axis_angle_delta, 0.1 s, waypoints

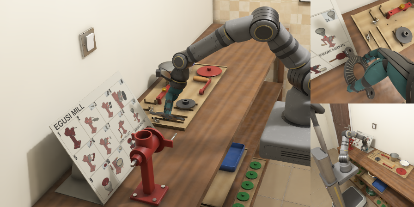R 524 155 116, 1 68 -74, 39 -68 -62, 72, tips 12 -4 104, 18 81 105, 3 82 105. Base. Camera -59 1409 909, 39 -79 -47, -91 -41 -8

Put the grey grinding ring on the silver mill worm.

position: -2.3 6.5 2.3; rotation: 1.00 0.00 -0.01 17.9; gripper: 5.7; thumb: 0.1 2.4 0.1; index: -0.1 -1.6 0.1; middle: 0.0 -0.7 0.0
base: 0.0 0.1 0.0
